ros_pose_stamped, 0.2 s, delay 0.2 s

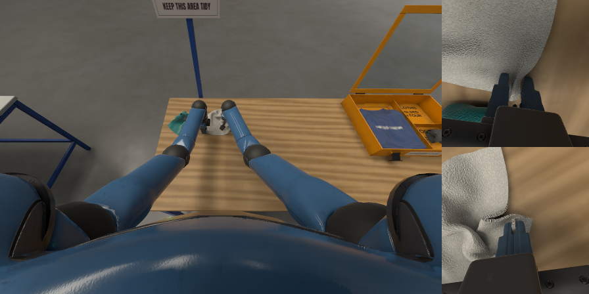R 715 -66 40, 35 -12 -93, -34 -94 0, 3. L 668 109 14, 9 -1 -100, -99 12 -9, 20. Base. Head 0 60. Camera 96 0 788, 50 0 -87, 0 -100 0
right_pose: {position: {x: 0.7148, y: -0.0660, z: 0.0400}, orientation: {x: 0.967, y: -0.170, z: 0.187, w: 0.031}}
right_gripper: {position: 0.0031}
left_pose: {position: {x: 0.6676, y: 0.1087, z: 0.0140}, orientation: {x: -0.662, y: 0.748, z: -0.034, w: 0.030}}
left_gripper: {position: 0.0198}
base: {forward: 0.0000, left: 0.0000, turn_left: 0.000}
head: {pan: 0.001, tilt: 1.048}

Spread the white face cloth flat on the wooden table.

right_pose: {position: {x: 0.7156, y: -0.0659, z: 0.0393}, orientation: {x: 0.967, y: -0.171, z: 0.187, w: 0.031}}
right_gripper: {position: 0.0027}
left_pose: {position: {x: 0.6708, y: 0.1084, z: 0.0097}, orientation: {x: -0.663, y: 0.748, z: -0.033, w: 0.029}}
left_gripper: {position: 0.0119}
head: {pan: 0.003, tilt: 1.046}
